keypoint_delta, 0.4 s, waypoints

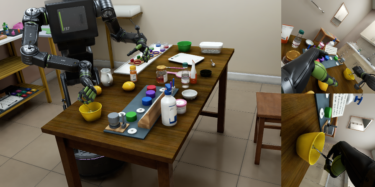R -348 665 1261, -47 53 -71, 84 1 -55, 0, tips 18 36 106, 19 54 108, 6 44 68, -10 41 60, -21 39 55. L -74 571 1641, -57 26 -78, -81 -1 59, 96, tips 15 10 124, 21 -103 125, 4 -104 125, -12 -104 122, -28 -101 104. Base. Camera 1514, -4 45 89, 100 9 0

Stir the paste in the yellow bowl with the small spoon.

R487501470496499502504500497t500504498i500497498m500500501r500500500l501499501 L500500500t500500500i500500500m500499501r500500500l500498499 B500500500
